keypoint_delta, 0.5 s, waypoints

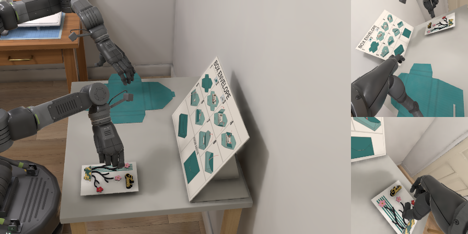R -147 952 903, 0 100 0, 47 0 -88, 19, tips 16 21 106, 18 66 106, 6 43 73, -10 40 65, -21 39 59. L -202 905 1298, 2 100 0, -74 1 67, 96, tips 15 36 106, 21 -130 107, 4 -130 108, -13 -131 105, -31 -124 85. Base. Camera 1042, 3 64 76, 100 -4 0

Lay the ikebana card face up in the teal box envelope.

R499540502503501494500500502t501503500i500503502m500500501r500500502l501500501 L526582579552501530447499464t500500500i500500500m500500499r500500500l500499498 B500500500
